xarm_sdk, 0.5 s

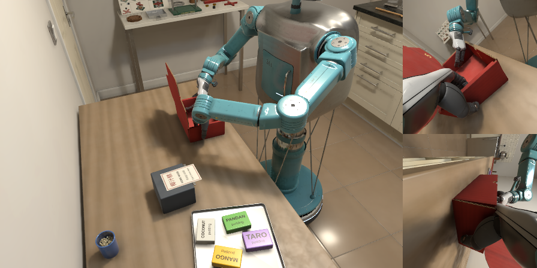R 488 -151 27, 77 -16 -62, 20 98 0, 13, tips 15 33 124, 21 61 125, 4 61 125. L 519 49 27, 0 -1 -100, 15 99 -1, 21, tips 16 -32 123, 21 -67 125, 4 -68 125. Base. Camera 896 910 769, -31 -72 -62, -90 44 -6
right.set_servo_cartesian([487.7, -150.7, 26.7, 179.8, 51.8, 168.1])
right.set_gripper_position(114)
right.move_thumb(15.2, 33.2, 124.3)
right.move_index(20.8, 60.8, 125.5)
right.move_middle(4.2, 61.2, 125.1)
left.set_servo_cartesian([519.1, 49.4, 27.2, -179.6, -0.2, 171.5])
left.set_gripper_position(183)
left.move_thumb(15.9, -31.6, 123.3)
left.move_index(21.3, -67.0, 125.0)
left.move_middle(4.0, -67.6, 125.2)
base.move(0.0, 0.0, 0.0)

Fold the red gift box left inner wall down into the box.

right.set_servo_cartesian([489.3, -152.9, 16.7, 180.4, 53.5, 168.4])
right.set_gripper_position(105)
right.move_thumb(15.8, 34.3, 123.6)
right.move_index(20.7, 61.0, 125.5)
right.move_middle(4.2, 61.4, 125.4)
left.set_servo_cartesian([521.7, 51.7, 27.1, -179.8, -0.1, 171.7])
left.set_gripper_position(0)
left.move_thumb(16.6, -51.5, 116.4)
left.move_index(20.3, -49.8, 119.9)
left.move_middle(4.8, -55.5, 121.4)
